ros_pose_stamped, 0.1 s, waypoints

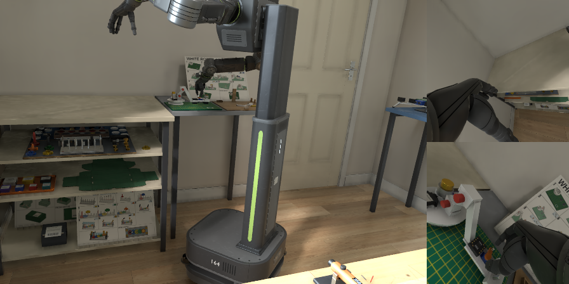R 463 -308 864, -1 -6 -100, 88 -48 2, 19, tips 13 17 105, 13 61 106, 5 36 62, -9 34 55, -18 33 50. L 380 402 1196, 0 0 -100, -100 0 0, 81, tips 13 10 103, 18 -89 104, 3 -90 105, -11 -90 102, -24 -88 86. Base. Camera -635 1472 1205, 46 -84 -29, -86 -50 6
right_pose: {position: {x: 0.4635, y: -0.3079, z: 0.8644}, orientation: {x: 0.860, y: 0.509, z: -0.018, w: 0.023}}
right_gripper: {position: 0.0194}
right_thumb: {thumb_x: 0.0126, thumb_y: 0.0170, thumb_z: 0.1048}
right_index: {index_x: 0.0131, index_y: 0.0614, index_z: 0.1056}
right_middle: {middle_x: 0.0050, middle_y: 0.0365, middle_z: 0.0622}
right_ring: {ring_x: -0.0085, ring_y: 0.0339, ring_z: 0.0555}
right_little: {little_x: -0.0177, little_y: 0.0329, little_z: 0.0501}
left_pose: {position: {x: 0.3797, y: 0.4019, z: 1.1959}, orientation: {x: 0.707, y: -0.708, z: 0.000, w: 0.001}}
left_gripper: {position: 0.0806}
left_thumb: {thumb_x: 0.0126, thumb_y: 0.0104, thumb_z: 0.1033}
left_index: {index_x: 0.0177, index_y: -0.0891, index_z: 0.1042}
left_middle: {middle_x: 0.0033, middle_y: -0.0896, middle_z: 0.1052}
left_ring: {ring_x: -0.0105, ring_y: -0.0901, ring_z: 0.1021}
left_little: {little_x: -0.0236, little_y: -0.0879, little_z: 0.0857}
base: {forward: 0.0000, left: 0.0000, turn_left: 0.000}

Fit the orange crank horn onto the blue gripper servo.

right_pose: {position: {x: 0.4633, y: -0.3068, z: 0.8465}, orientation: {x: 0.862, y: 0.505, z: -0.019, w: 0.023}}
right_gripper: {position: 0.0189}
right_thumb: {thumb_x: 0.0123, thumb_y: 0.0173, thumb_z: 0.1049}
right_index: {index_x: 0.0130, index_y: 0.0611, index_z: 0.1056}
right_middle: {middle_x: 0.0047, middle_y: 0.0365, middle_z: 0.0614}
right_ring: {ring_x: -0.0086, ring_y: 0.0339, ring_z: 0.0554}
right_little: {little_x: -0.0182, little_y: 0.0327, little_z: 0.0502}
left_pose: {position: {x: 0.3803, y: 0.4015, z: 1.1952}, orientation: {x: 0.706, y: -0.708, z: 0.000, w: 0.001}}
base: {forward: -0.0001, left: -0.0001, turn_left: -0.001}
